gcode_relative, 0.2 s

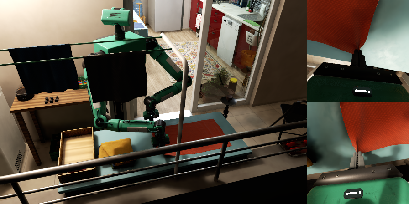R 636 -126 858, 8 1 -100, 44 90 4, 2. L 384 9 856, 2 5 -100, -44 -89 -6, 2. Base. Camera 1400 -867 2013, -61 54 -58, 66 75 1

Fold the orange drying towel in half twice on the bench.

T1 G91 G1 X0.0 Y0.0 Z0.0 A0.0 B0.0 C0.0 S1.8
T2 G91 G1 X0.0 Y0.0 Z0.0 A0.0 B0.0 C0.0 S0.9
